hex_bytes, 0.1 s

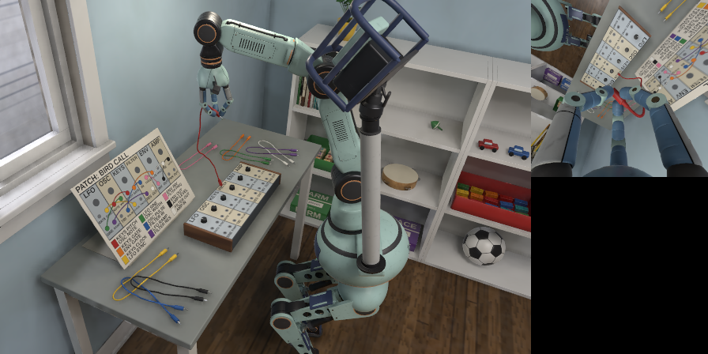R -110 609 1188, 7 100 5, -95 5 31, 12, tips 0 -18 148, 10 3 146, -12 4 147. Base. Camera 1787, 4 58 81, 100 -7 0

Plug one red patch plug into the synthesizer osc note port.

8958477F480C7B45F3FFF800800800800800800800800800800800800
